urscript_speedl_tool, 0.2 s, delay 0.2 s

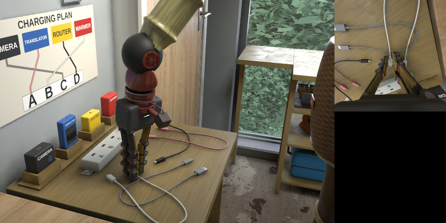R -71 432 680, -8 99 7, -73 -1 -68, 15. Base. Camera 457, 0 39 92, 100 -1 0

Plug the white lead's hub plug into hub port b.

speedl(in_tool([-0.006, 0.002, -0.039, -0.03, -0.08, -0.78]), a=5)
rq_move(255)
set_base([0.000, 0.000, 0.00])
